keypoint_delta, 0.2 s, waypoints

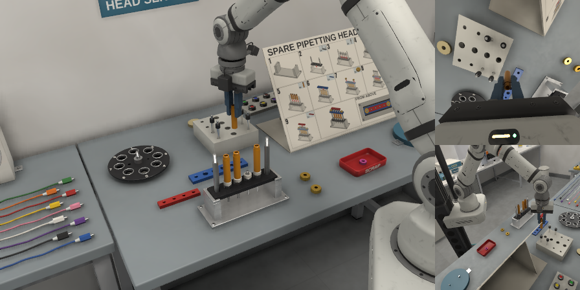R 13 525 1020, 0 100 0, 81 1 -59, 15. Base. Camera 665, -3 52 85, 100 6 0

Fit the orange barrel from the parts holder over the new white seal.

R503483460500500483502500516 B500500500
